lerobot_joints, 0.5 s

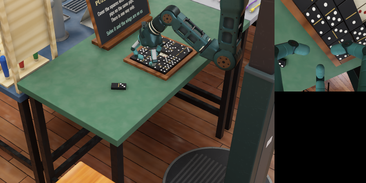R joints -10 -10 131 9 -80 168, 369 68 58, 5 1 -100, -91 -41 -4, 46, tips 0 -31 136, 27 15 136, -27 16 137. Torso joints 687. Base. Camera -542 1294 1168, 48 -60 -64, -78 -62 0
{"j1.pos": -10.1, "j2.pos": -9.9, "j3.pos": 131.5, "j4.pos": 9.0, "j5.pos": -79.8, "j6.pos": 167.6, "grip.pos": 31, "thumb_x.pos": 0.0, "thumb_y.pos": -30.9, "thumb_z.pos": 136.0, "index_x.pos": 26.7, "index_y.pos": 15.4, "index_z.pos": 136.4, "middle_x.pos": -27.4, "middle_y.pos": 15.8, "middle_z.pos": 136.5, "t1.pos": 686.7, "forward.pos": 0.0, "left.pos": 0.0, "turn_left.pos": 0.0}

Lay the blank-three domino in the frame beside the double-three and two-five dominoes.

{"j1.pos": -30.3, "j2.pos": 6.2, "j3.pos": 114.4, "j4.pos": 8.8, "j5.pos": -81.1, "j6.pos": 168.0, "grip.pos": 31, "thumb_x.pos": 0.0, "thumb_y.pos": -30.8, "thumb_z.pos": 136.0, "index_x.pos": 26.6, "index_y.pos": 15.5, "index_z.pos": 136.0, "middle_x.pos": -27.6, "middle_y.pos": 16.0, "middle_z.pos": 136.7, "t1.pos": 686.7, "forward.pos": 0.0, "left.pos": 0.0, "turn_left.pos": 0.0}
